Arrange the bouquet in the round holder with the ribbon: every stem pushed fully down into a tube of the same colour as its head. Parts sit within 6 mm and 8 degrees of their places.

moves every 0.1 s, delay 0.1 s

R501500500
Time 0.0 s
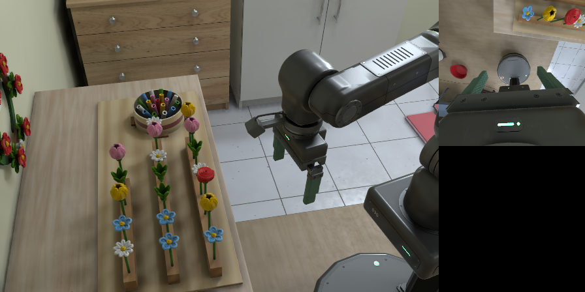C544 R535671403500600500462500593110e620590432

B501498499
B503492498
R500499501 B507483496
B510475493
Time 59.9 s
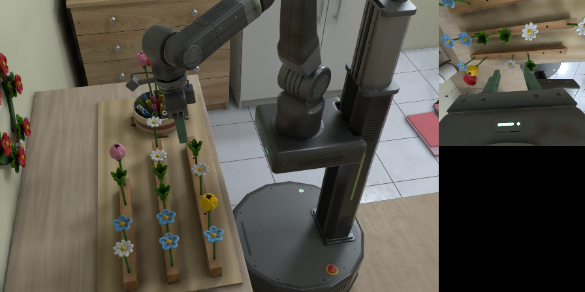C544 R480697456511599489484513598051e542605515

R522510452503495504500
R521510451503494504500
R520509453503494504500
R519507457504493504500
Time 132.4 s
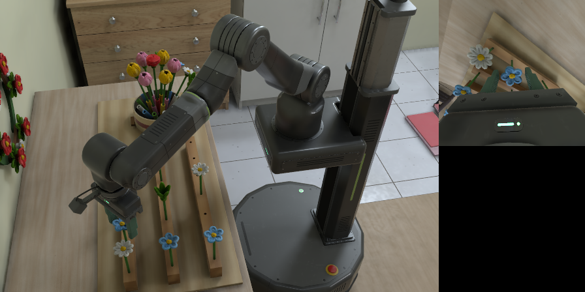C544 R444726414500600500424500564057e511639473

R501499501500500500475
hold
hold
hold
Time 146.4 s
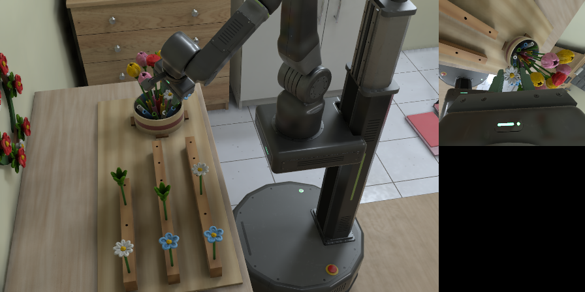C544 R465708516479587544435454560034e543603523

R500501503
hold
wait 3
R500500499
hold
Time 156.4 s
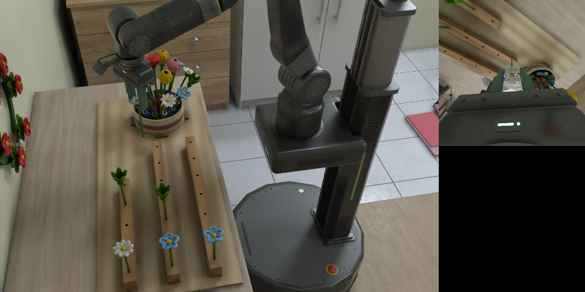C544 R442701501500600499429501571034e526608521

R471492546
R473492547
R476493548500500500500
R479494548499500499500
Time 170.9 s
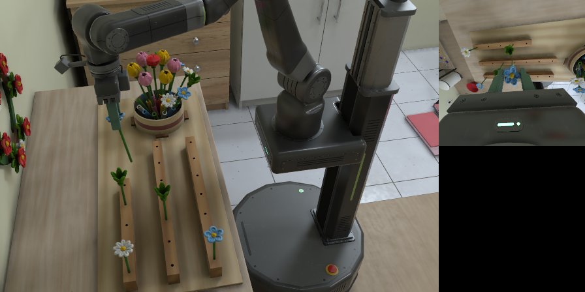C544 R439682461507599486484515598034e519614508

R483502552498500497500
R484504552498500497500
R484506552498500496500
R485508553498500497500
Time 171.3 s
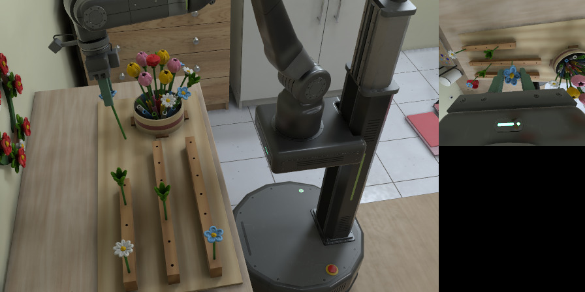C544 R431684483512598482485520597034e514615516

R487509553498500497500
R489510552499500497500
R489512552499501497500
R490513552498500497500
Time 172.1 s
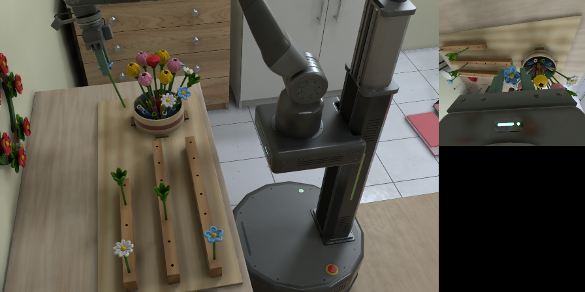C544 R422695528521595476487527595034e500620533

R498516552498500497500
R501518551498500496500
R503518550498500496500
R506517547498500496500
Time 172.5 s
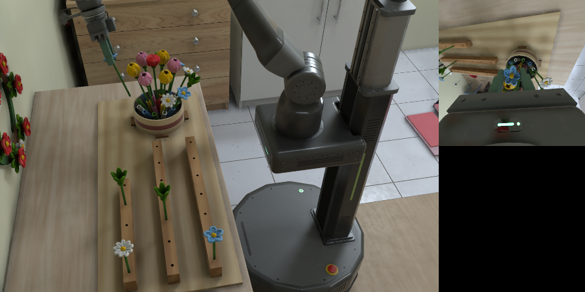C544 R421703551527592472489532594034e493626543

R509516541498500497500
R510514528498500497500
R509511515
R505506505500500499500
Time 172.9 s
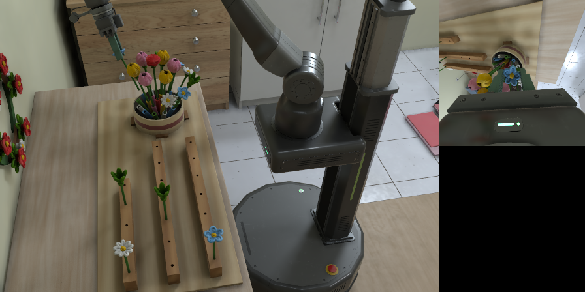C544 R425709564531590469490535593034e491629550

hold
R501499499
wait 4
R502499498
hold
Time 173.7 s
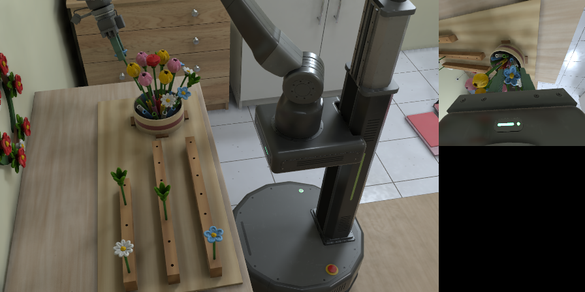C544 R425710564531590469491535593034e490629551

R501499498
hold
hold
R502501498
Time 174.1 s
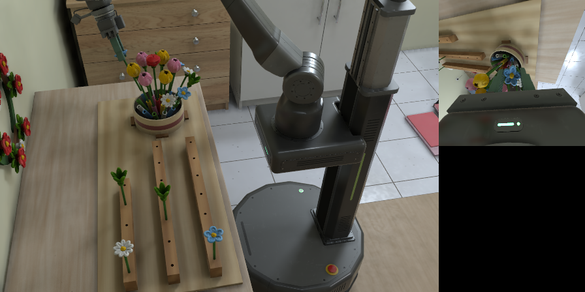C544 R425710564531590469491535593034e490629550

R503503497
R503504497
R504505497
R505507497
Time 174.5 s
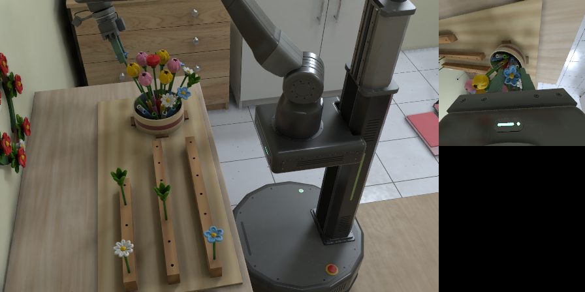C544 R426712563531590469491535593034e491629550

R506509496
R507511495
R508514494
R508515494
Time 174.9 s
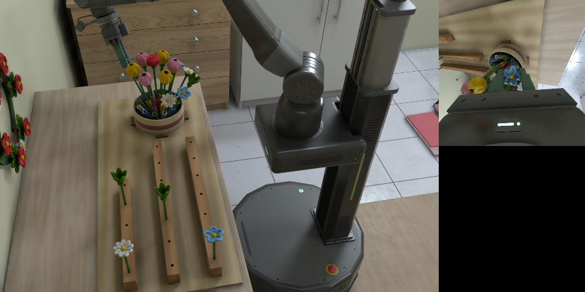C544 R428716561531590470491535593034e491628549

R508514494
R507512495
R506509496
hold
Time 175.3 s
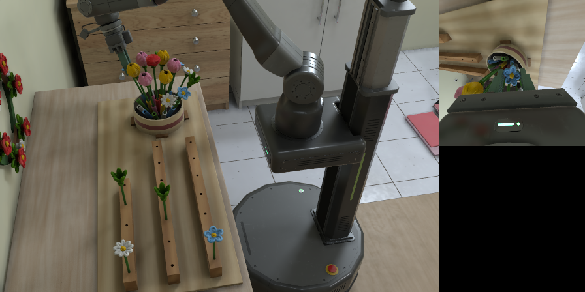C544 R430721560531590470490535593034e492628549

R503503498
hold
hold
R501499499500500500500
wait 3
R501499499500500500516
hold
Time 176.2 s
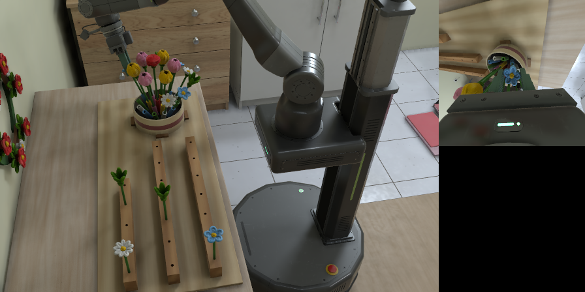C544 R430721560531590470490534593034e492628549

hold
hold
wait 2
R500497501
R498489504499500500500
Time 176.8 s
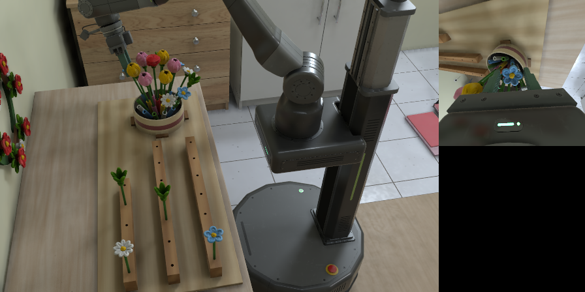C544 R430721560531590470490534593050e492628549

R496482506
R494478507
R493476504500500500503
R491475495
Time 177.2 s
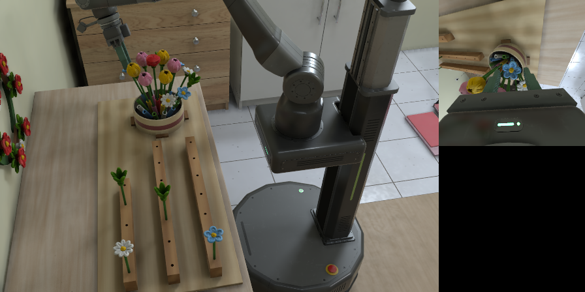C544 R428713562531590469490535593050e492628550

R490475482
R489476467501499501500
R490478456501499502500
R494483449502498504500
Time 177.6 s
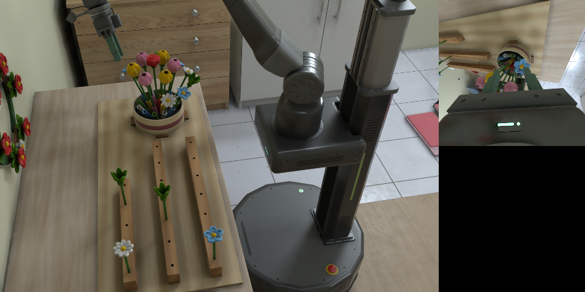C544 R423703553530591470489534593053e492627544

R498488447502498506500
R502493446502498507500
R504498446502497507500
R506502446502497507500
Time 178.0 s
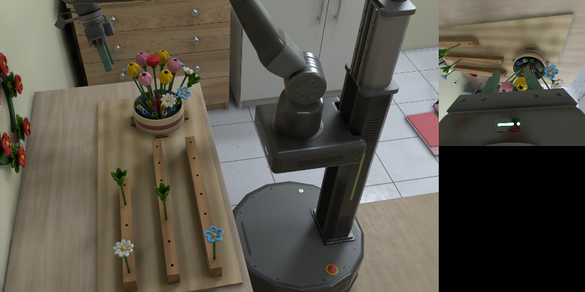C544 R422699530523594474484530594053e499621533

R508504447502497507500
R510505448503497508500
R512506448503497508500
R513507448502497507500
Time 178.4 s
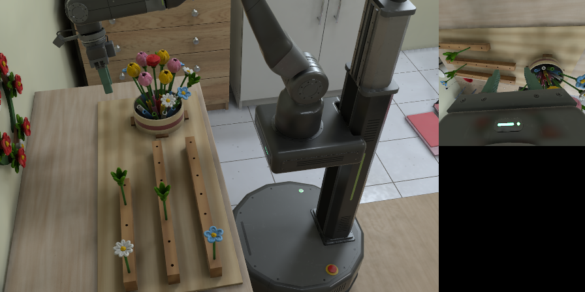C544 R425701507514597479476524594053e507617523

R513508449502497507500
R513508449502497508500
R515508450503497508500
R515508450503497508500
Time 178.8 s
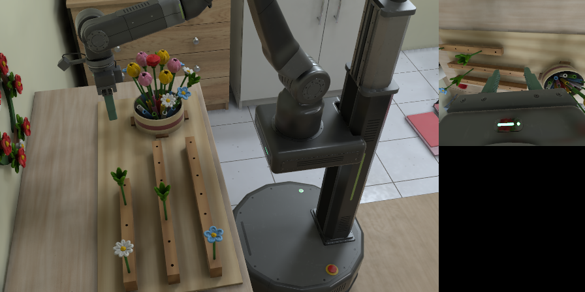C544 R431705485504598483470517594053e514615514

R515508450502497508500
R515507450502496508500
R514506451503496509500
R512505455503497509500
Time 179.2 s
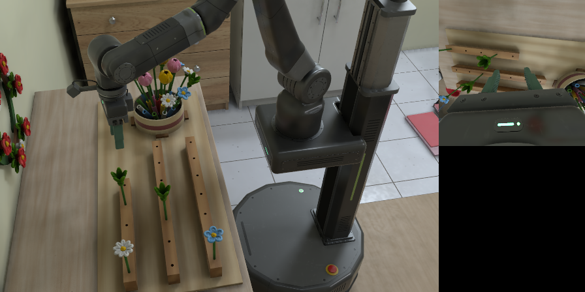C544 R437708463493599488463509592053e520615505

R510505463503497508500
R505505476502497507500
R502505488501498505500
R501502496
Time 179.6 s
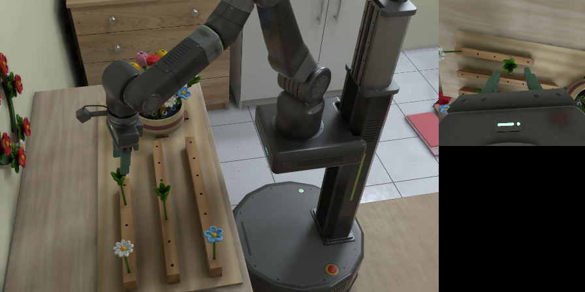C544 R440711449482598491459501591053e522616499

hold
hold
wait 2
R501499502
R501499503
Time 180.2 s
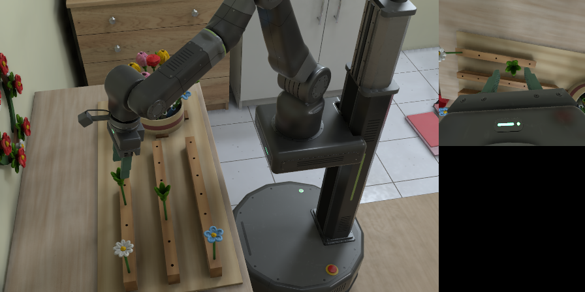C544 R440711448481598491458500591053e522616499

R501499503
hold
hold
R500506501
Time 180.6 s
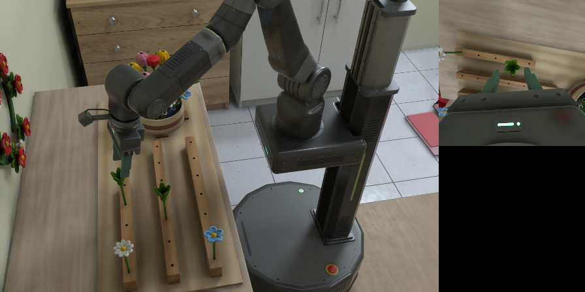C544 R440711449481598491458500591053e522616499

R499513501
R498518500
R497519499
R498516500
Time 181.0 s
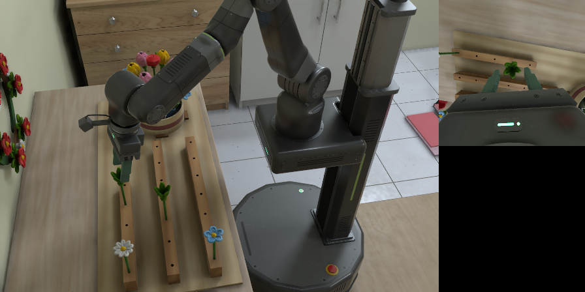C544 R439717448482598491458500591053e519618497

R498511500
hold
hold
R501499501
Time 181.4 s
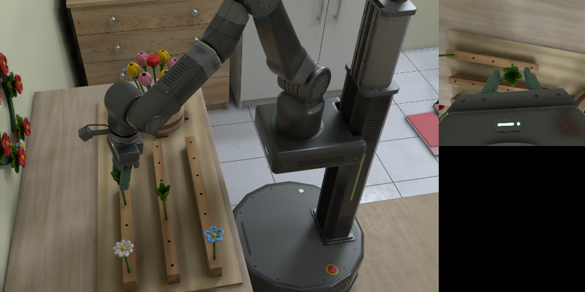C544 R438722448482598491458500591053e518619496

R501499501500499500475
hold
hold
hold
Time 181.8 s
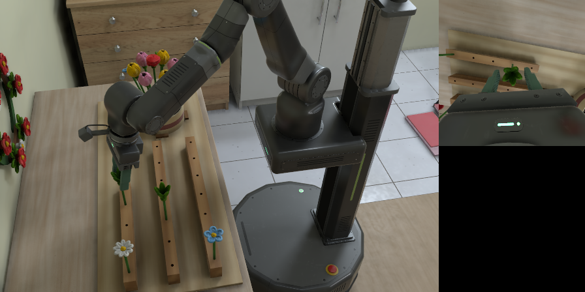C544 R438722448482598491457500591053e518619496

hold
hold
hold
hold
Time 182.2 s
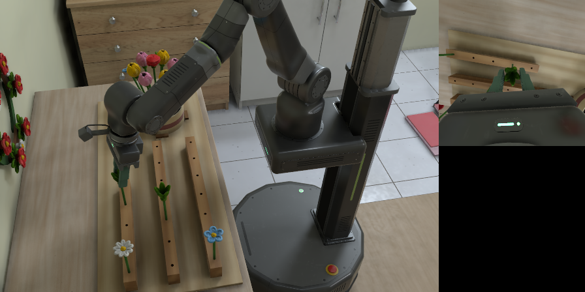C544 R438722448482598491457500591032e518619496

hold
hold
R501489501
R501478501
R501471502
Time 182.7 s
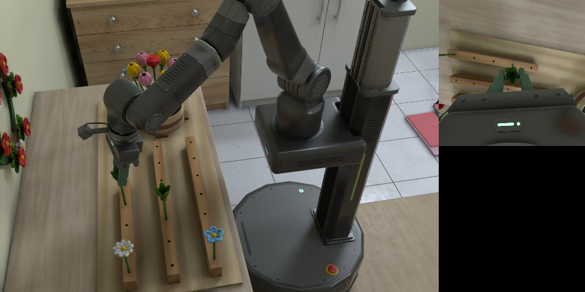C544 R438717448482598491457500591031e519618497

R501472502
R499477506
R498484512
R495488526500501498500
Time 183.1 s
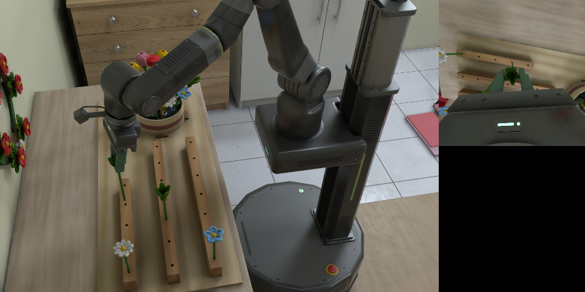C544 R438708450482598491457500591031e522616500

R493491539500500496500
R491493548499500495500
R490493551499500493500
R490494552500500492500
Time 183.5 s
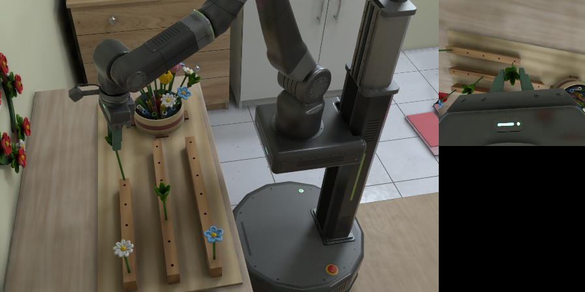C544 R434705469489599490458505591031e520614509

R489496552500500492500
R489497552500500492500
R490497552500500492500
R490496551500500491500
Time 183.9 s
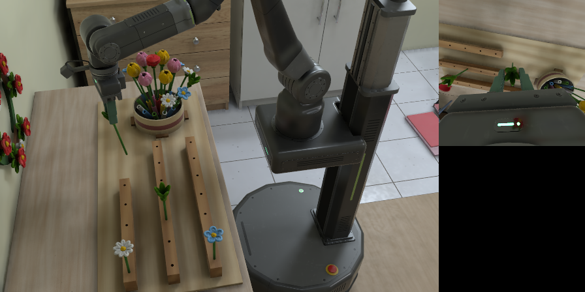C544 R428703491501599490459510590031e513615516

R489496551499500491500
R488498552499500491500
R489498552500500491500
R490498551500500491500
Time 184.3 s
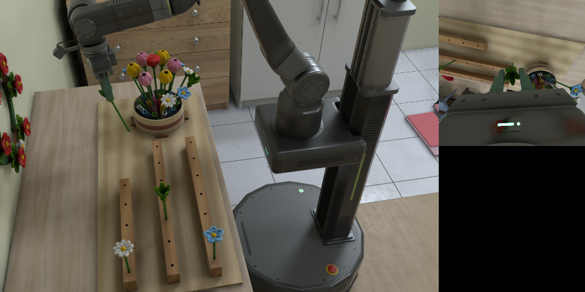C544 R423702513515598488460517590031e504619524

R490499551500500492500
R490500551500500492500
R490501550500500491500
R492503547500500491500
